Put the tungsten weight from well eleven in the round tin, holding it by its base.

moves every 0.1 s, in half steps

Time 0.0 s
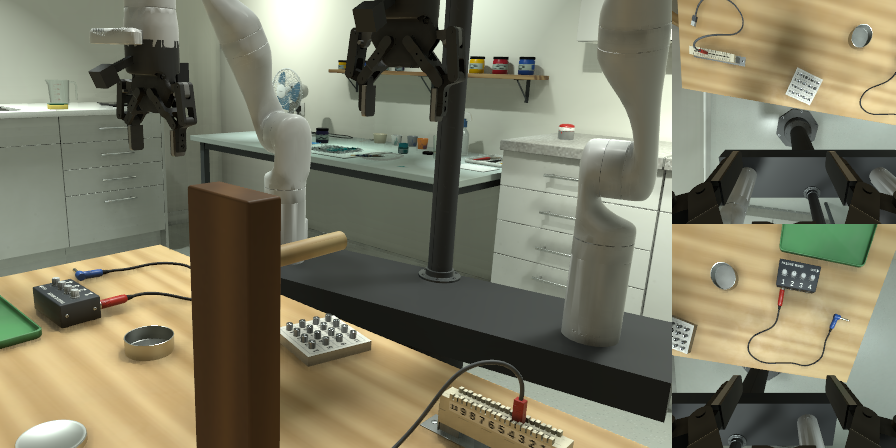C514 R435533475500600500417500556085e437442552 L520515434500600500417500556085e594436460

L500500500500500500488
L496506500500502500500
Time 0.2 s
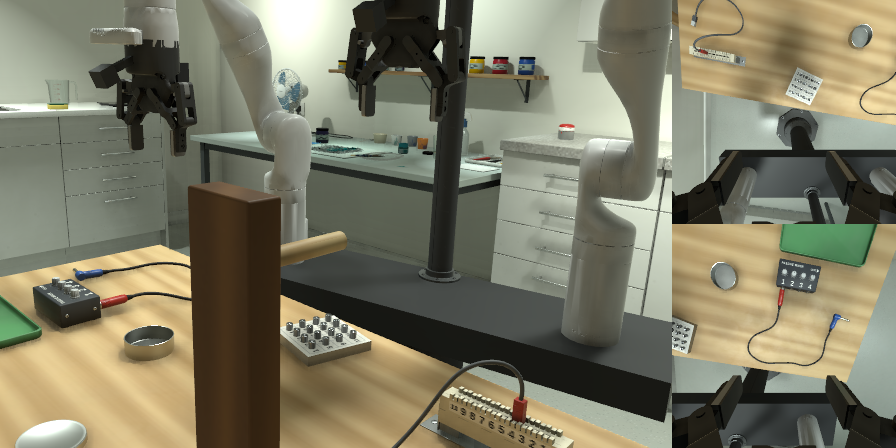C514 R435533475500600500417500556085e437442552 L520515434500600500417500556085e594436460

L490516501500506500476
L480536502500510500500
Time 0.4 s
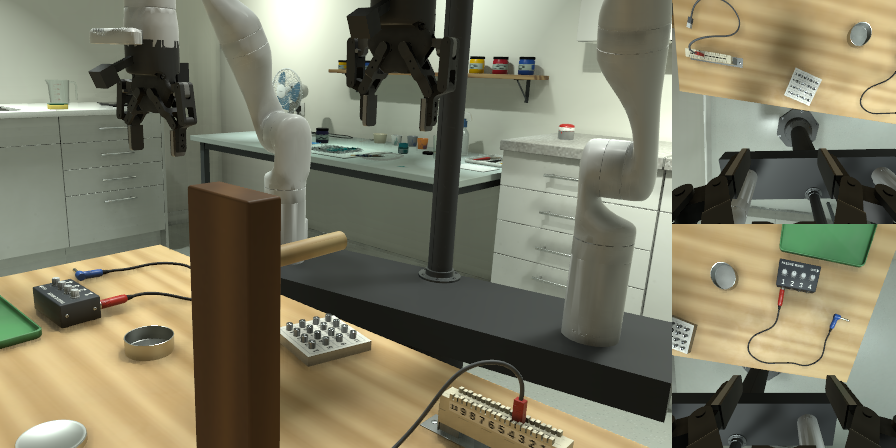C514 R435533475500600500417500556085e437442552 L518518434500600500419500559065e593436459

L470554501500512500478
L462572502500514500500
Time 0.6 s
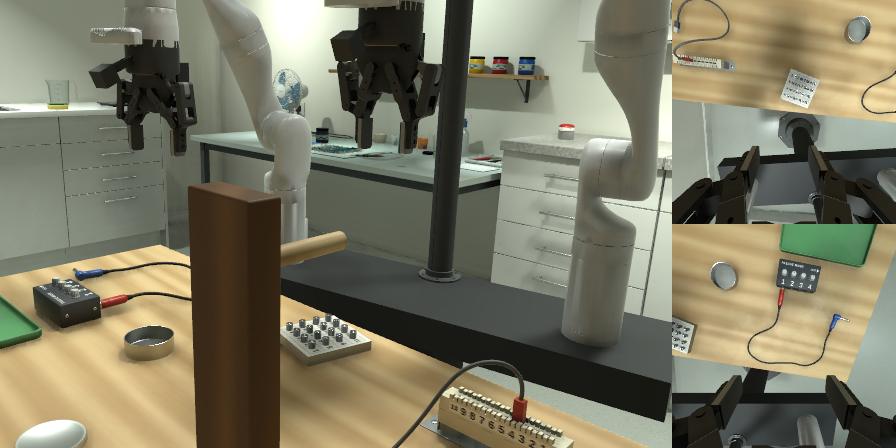C514 R435533475500600500417500556085e437442552 L514525434500600500422500563050e590438457

L458584501500514500484
L458590501500516500500
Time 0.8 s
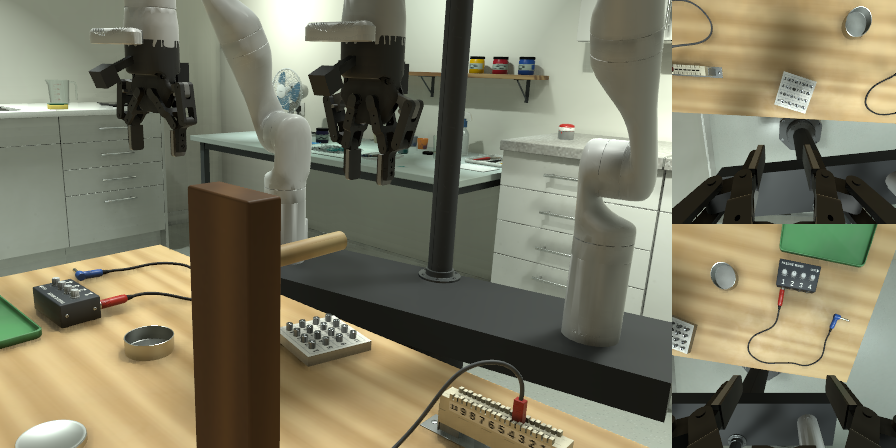C514 R435533475500600500417500556085e437442552 L509534435501600500426500567038e586440453

L458594501500516502483
L462594502498516502500
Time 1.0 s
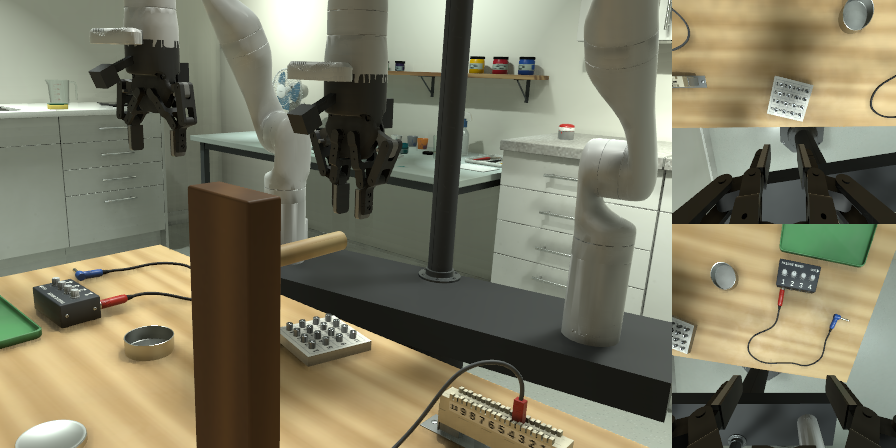C514 R435533475500600500417500556085e437442552 L505545435501600500430500572025e581443448

L466596502498518502484
L472594501500518502500
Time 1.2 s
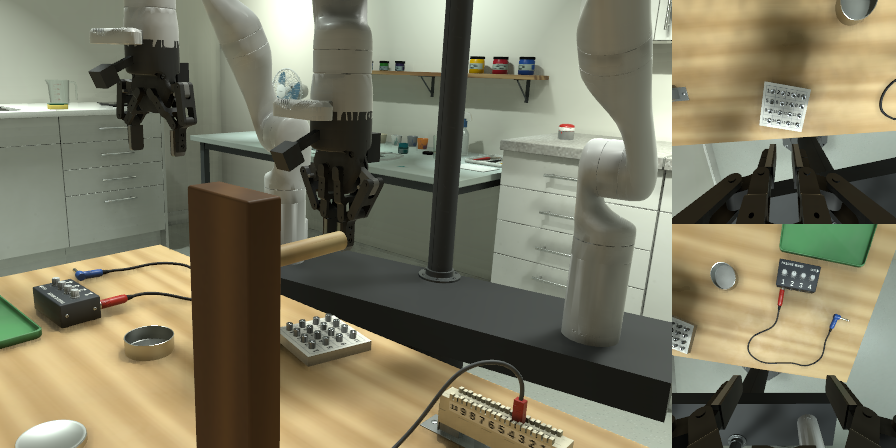C514 R435533475500600500417500556085e437442552 L501556435501600500435500576014e575447445

L478588500500516502500
L486572500500514502500
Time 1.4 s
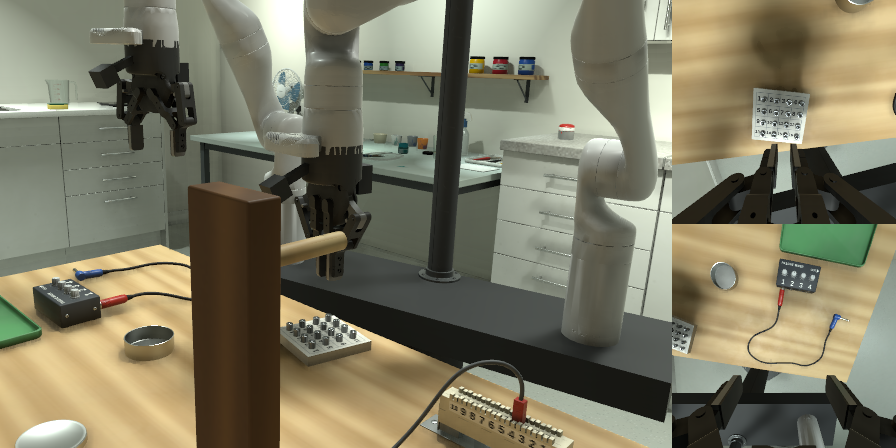C514 R435533475500600500417500556085e437442552 L499565435500600500440500580014e571450441

L490558501500514502500
L494540499498512502500
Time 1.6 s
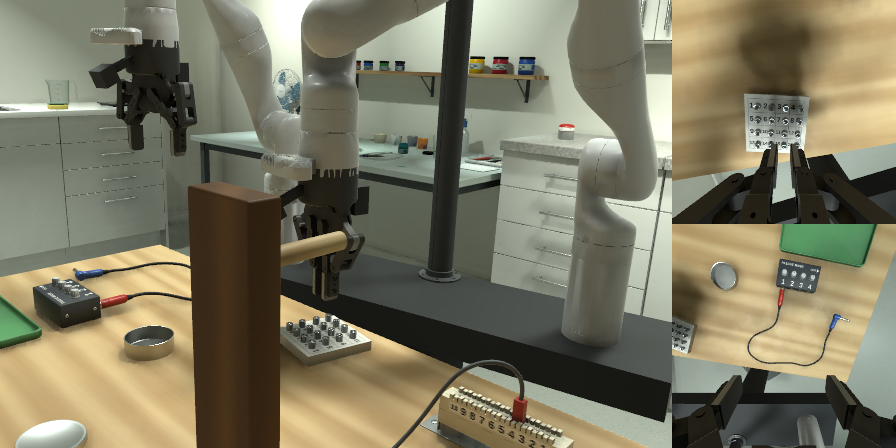C514 R435533475500600500417500556085e437442552 L498571435500600500444500583014e568453439

L498528500498510500500
L500514500500506500500
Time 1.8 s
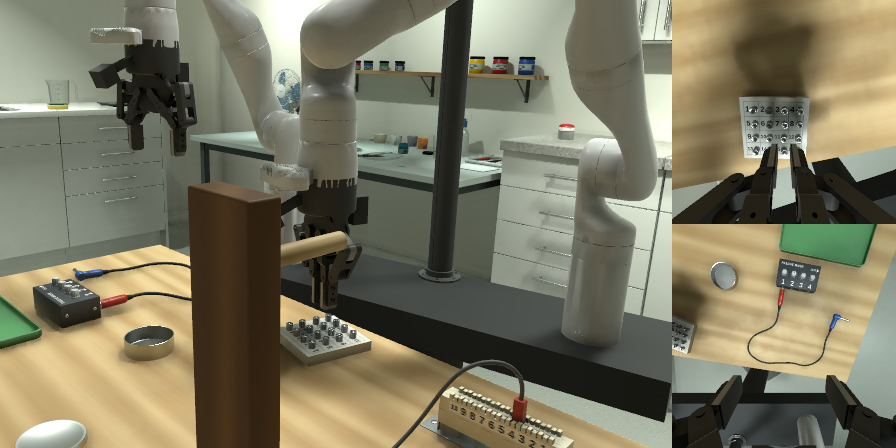C514 R435533475500600500417500556085e437442552 L498573435500600500447500585014e566454438

L500510498
hold
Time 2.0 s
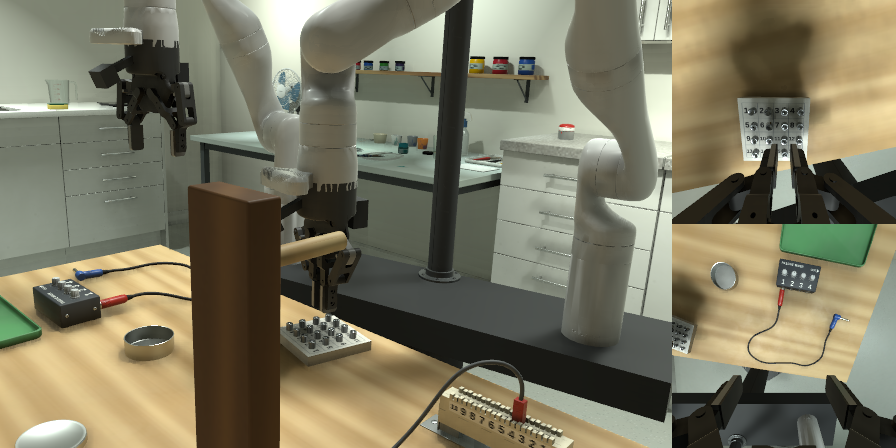C514 R435533475500600500417500556085e437442552 L498574435500600500447500585014e566455437

hold
hold
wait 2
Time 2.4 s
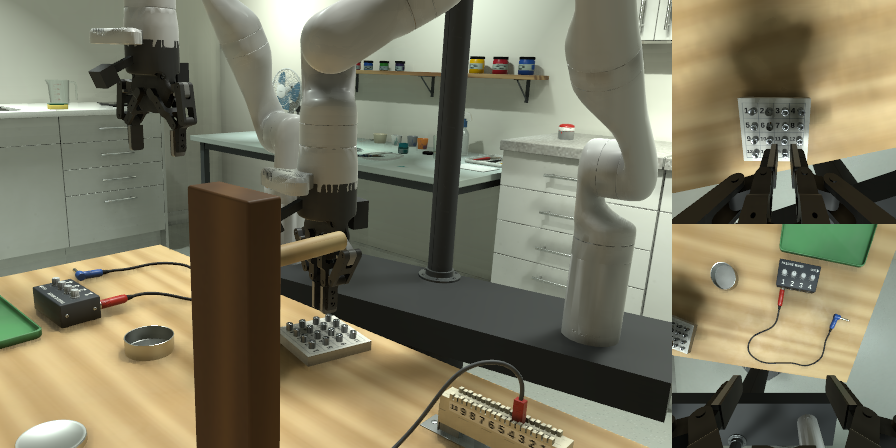C514 R435533475500600500417500556085e437442552 L498574435500600500447500585014e566455437

L500504502
L500512502
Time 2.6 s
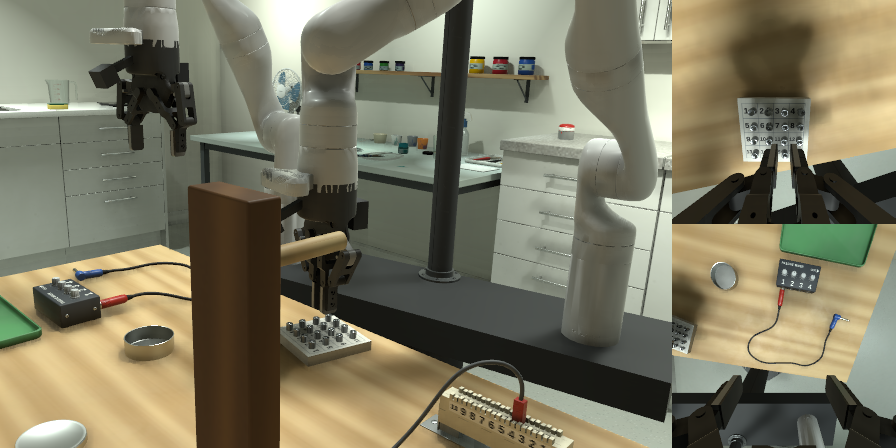C514 R435533475500600500417500556085e437442552 L498575435500600500447500585014e566455437

L500520502500502500500
L500524500
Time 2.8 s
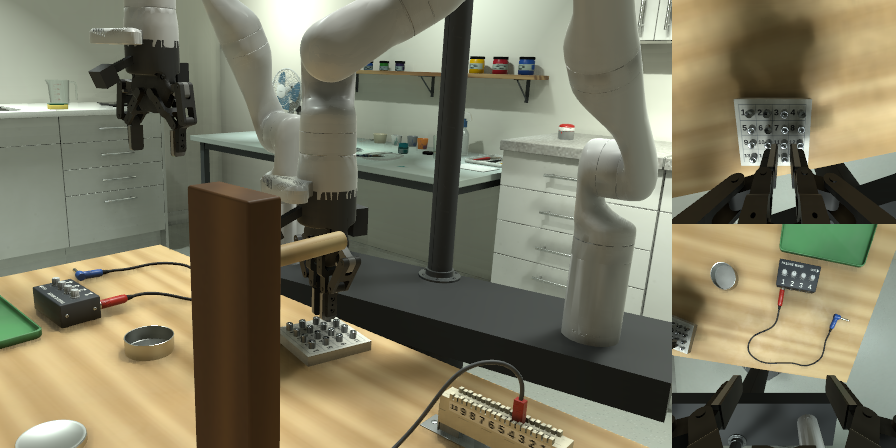C514 R435533475500600500417500556085e437442552 L498577435500600500448500585014e565456437

L500520500
L500514500
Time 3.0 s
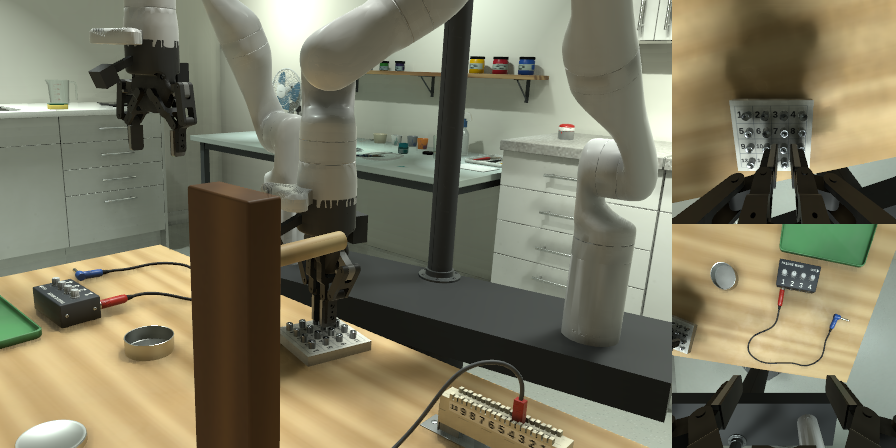C514 R435533475500600500417500556085e437442552 L498579435500600500448500585014e564456436

L500508500498500502500
hold
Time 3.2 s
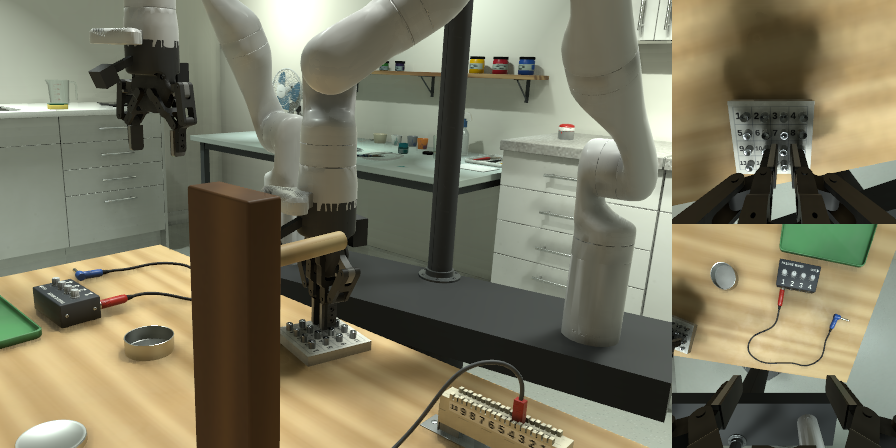C514 R435533475500600500417500556085e437442552 L498580435500600499448500585014e564457436

L500500500
hold
L500502500500500500486
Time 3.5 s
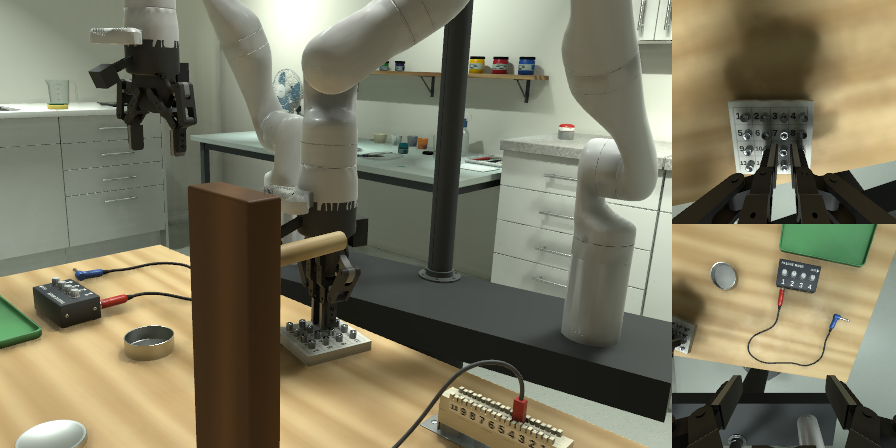C514 R435533475500600500417500556085e437442552 L498580435499600499448500585014e564456436

hold
hold
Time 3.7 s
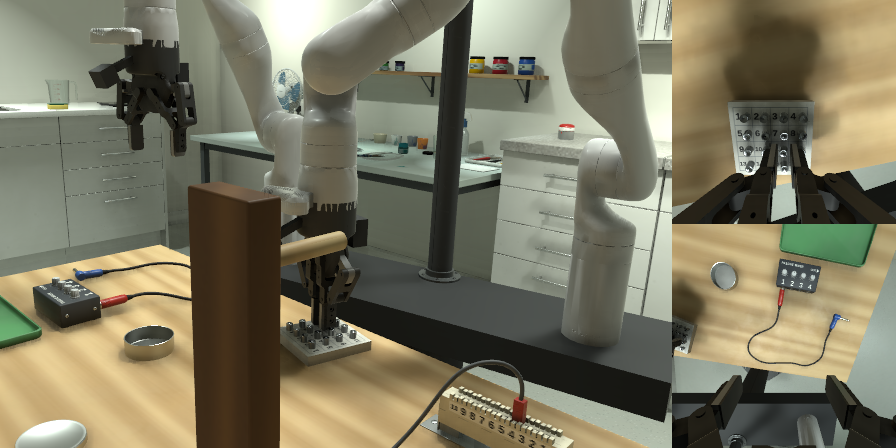C514 R435533475500600500417500556085e437442552 L498580435499600499448500585014e564456436

hold
hold
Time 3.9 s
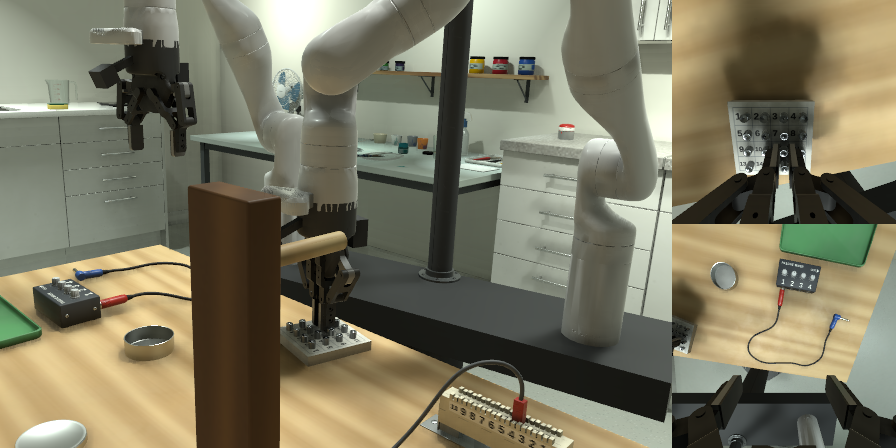C514 R435533475500600500417500556085e437442552 L498580435499600499448500585008e564456436

hold
hold
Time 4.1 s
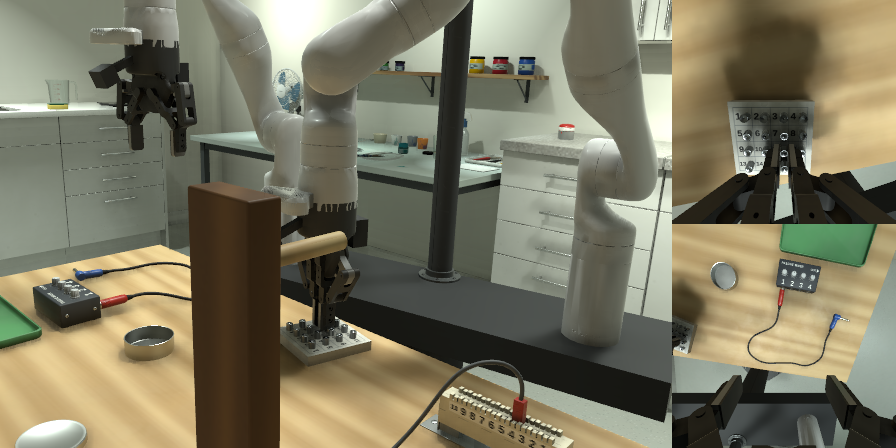C514 R435533475500600500417500556085e437442552 L498580435499600499448500585008e564456436

hold
L500490500
L500480500
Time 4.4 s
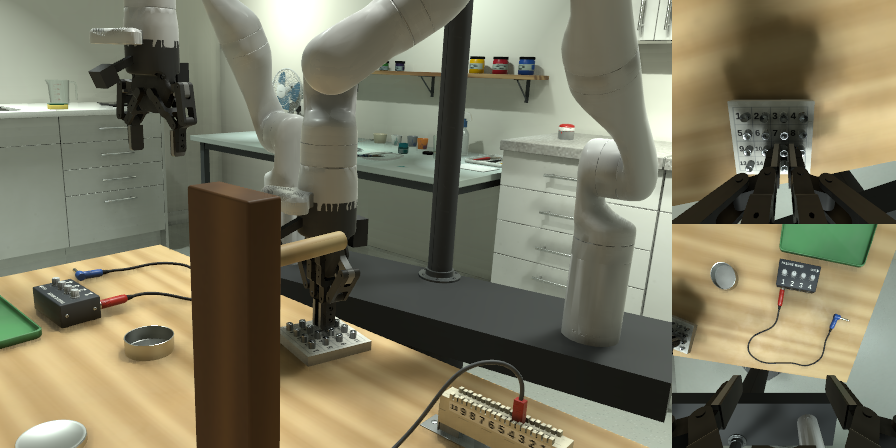C514 R435533475500600500417500556085e437442552 L498580435499600499448500585008e564456436

L492464497
L480454496
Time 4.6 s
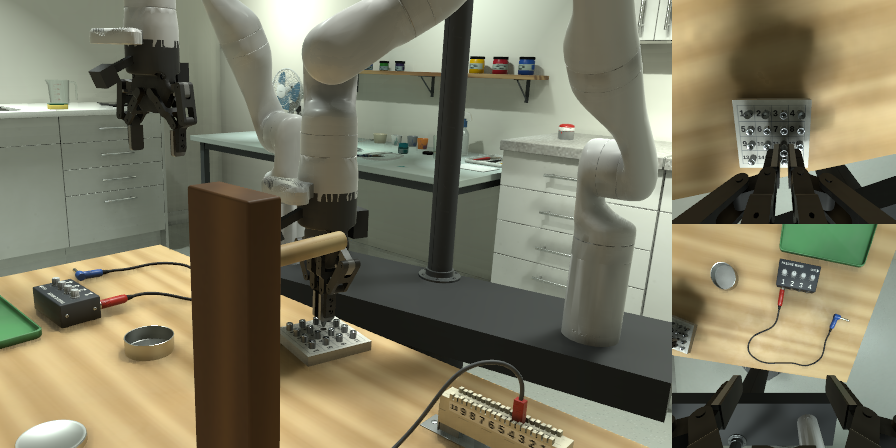C514 R435533475500600500417500556085e437442552 L498576435499600499448500585008e565455437

L453450489
L427460484
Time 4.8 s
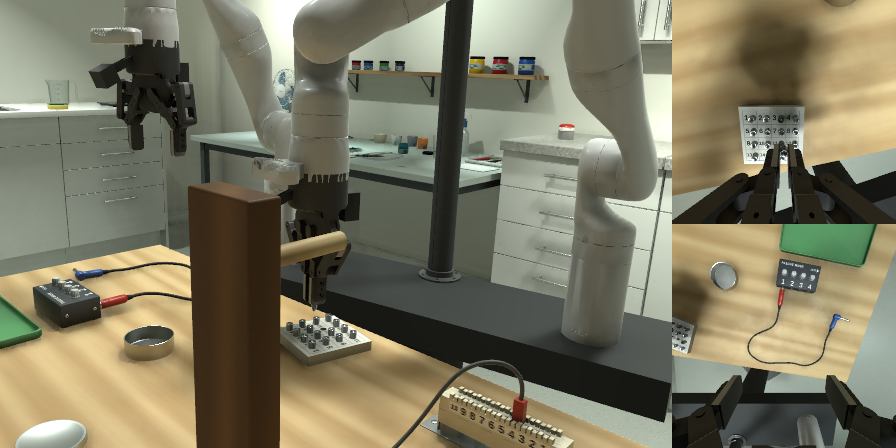C514 R435533475500600500417500556085e437442552 L493570434499600499448500585008e565455437

L410472480
L404484479500500498500
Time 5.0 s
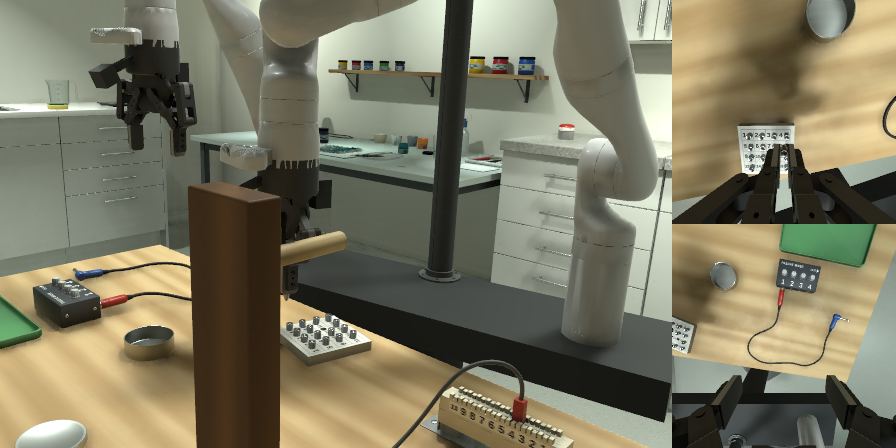C514 R435533475500600500417500556085e437442552 L483566432499600499448500585008e558460437

L403494481
L409500482
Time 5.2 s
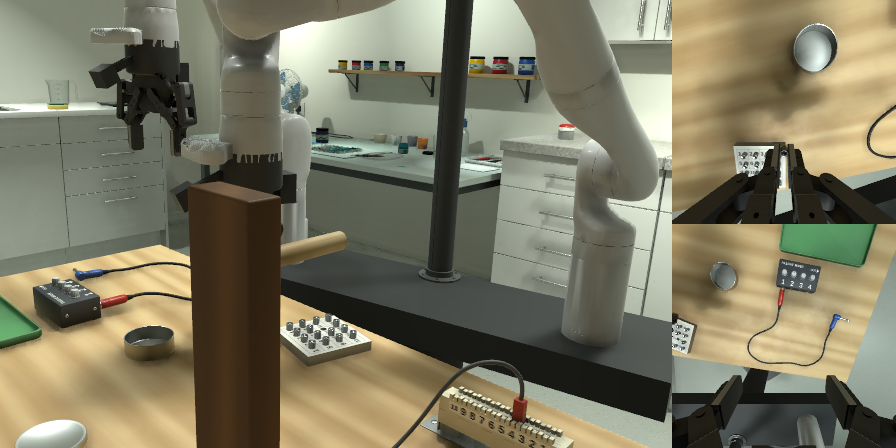C514 R435533475500600500417500556085e437442552 L473565430500600500448500585008e549467436

L417506483
L427510484
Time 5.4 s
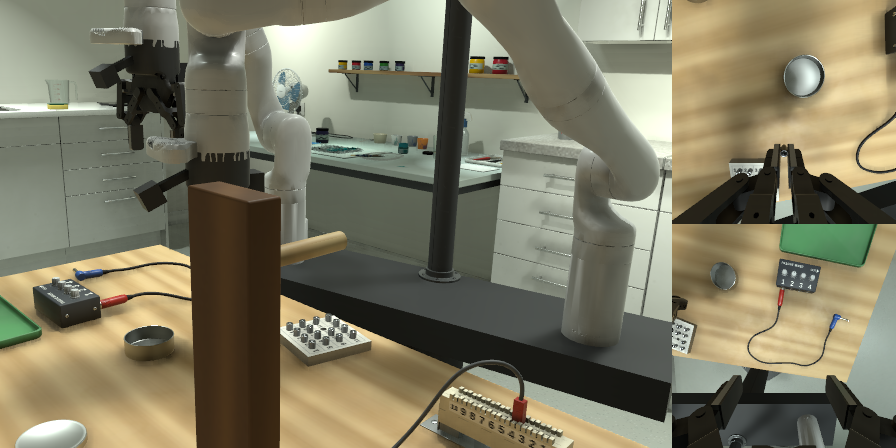C514 R435533475500600500417500556085e437442552 L464565428500600500448500585008e541474437

L433514485
L439514487
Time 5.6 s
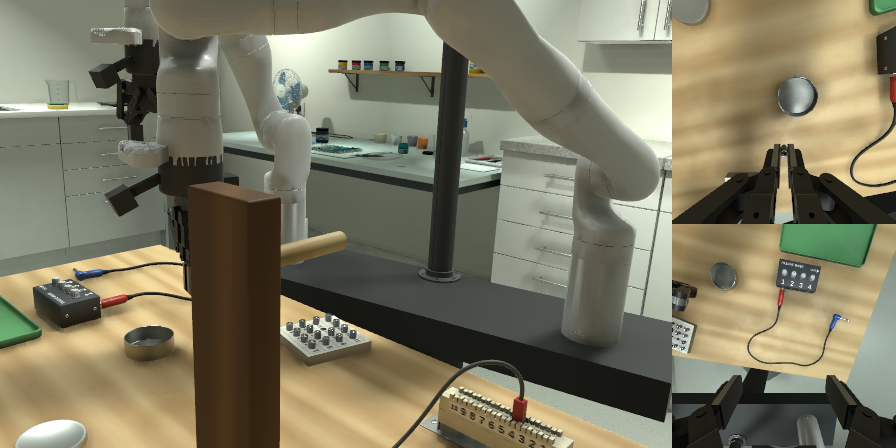C514 R435533475500600500417500556085e437442552 L456566426500600500448500585008e534482439

L449520490
L453522489
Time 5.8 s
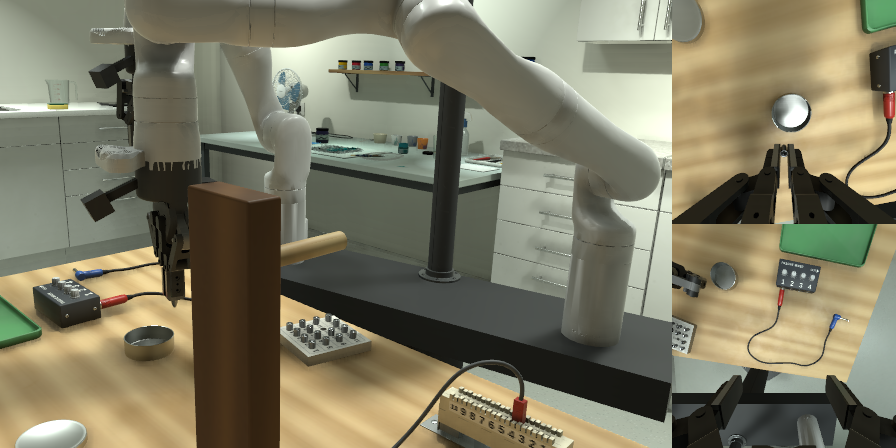C514 R435533475500600500417500556085e437442552 L451568425500600500448500585008e528490441

L463524492
L476526495
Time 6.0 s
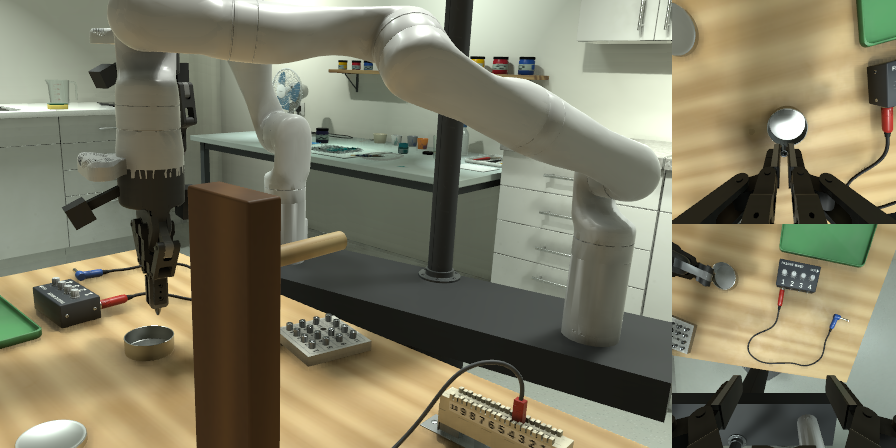C514 R434533475500600500417500556085e437442552 L447570424500600500448500585008e522498443

L486522498
L492512497
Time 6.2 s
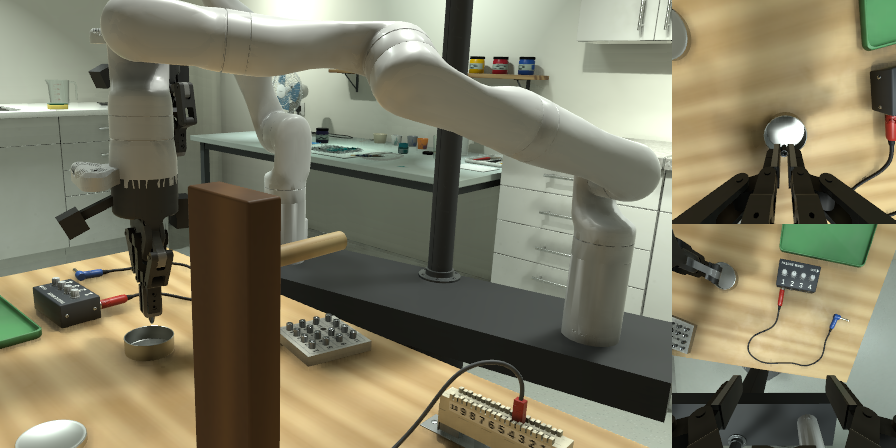C514 R435533475500600500417500556085e437442552 L445573424500600500448500585008e521501444

L496504498
L500502500
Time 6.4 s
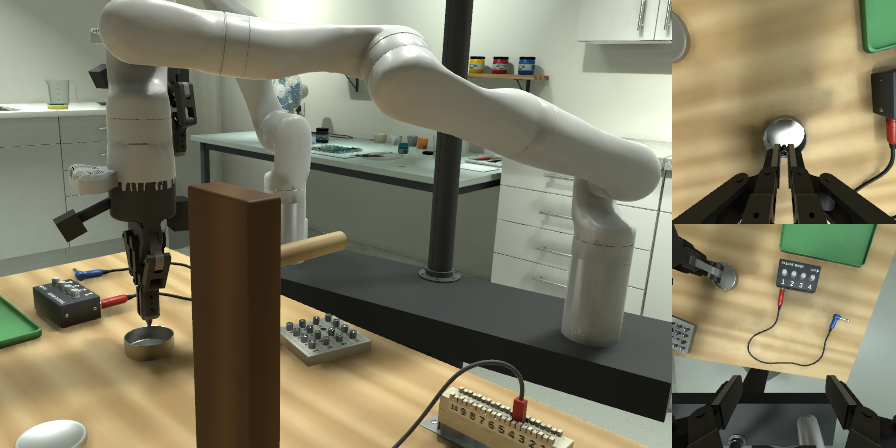C514 R435533475500600500417500556085e437442552 L445573423500600499448500585008e520502445

hold
hold
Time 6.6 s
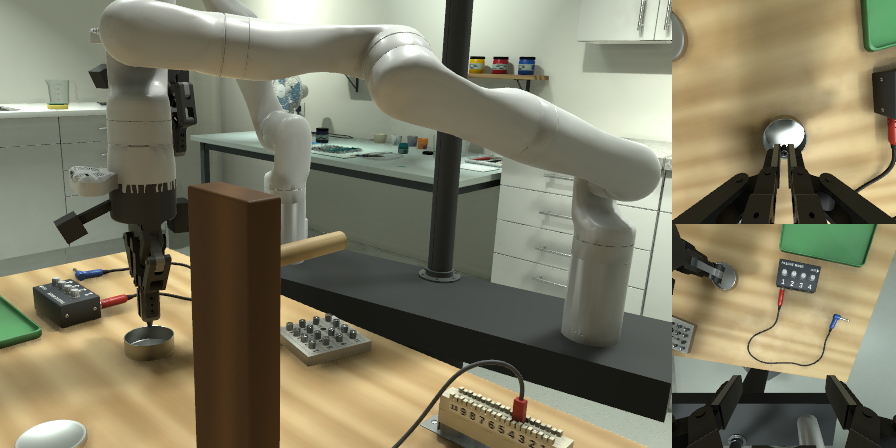C514 R435533475500600500417500556085e437442552 L445573424500600499448500585008e520502444

L500506500
L500514502
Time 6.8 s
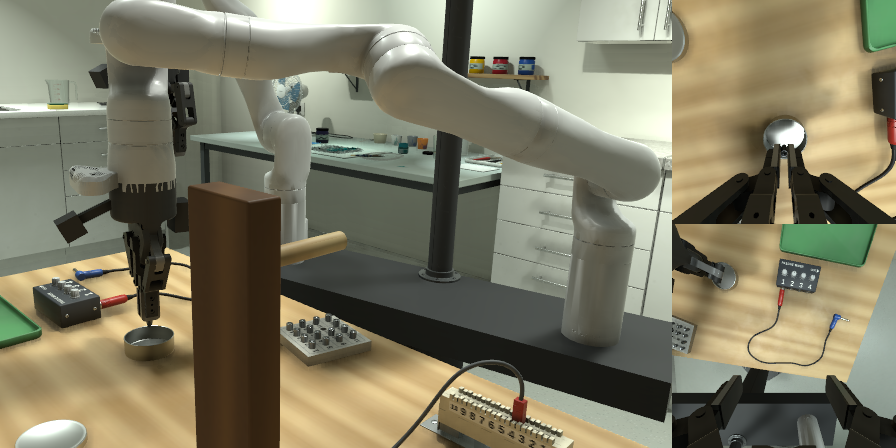C514 R435533475500600500417500556085e437442552 L445574424500600499448500585008e520502444

L500524502
L500528502
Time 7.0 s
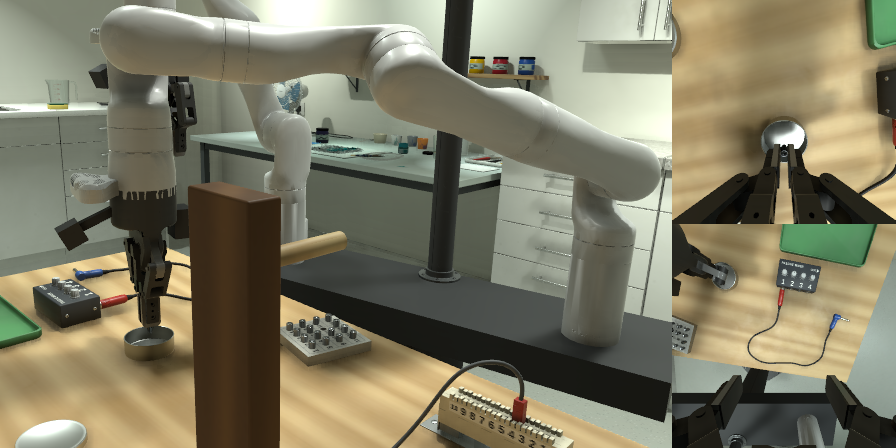C514 R435533475500600500417500556085e437442552 L445576424500600499448500585008e521502444

L502524500
L500516500
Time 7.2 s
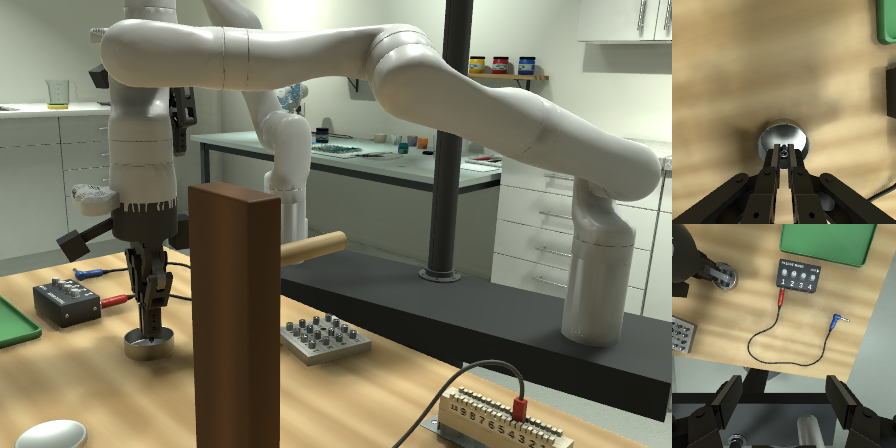C514 R435533475500600500417500556085e437442552 L445579424500600499448501585008e521501443

L498508500
L500506500
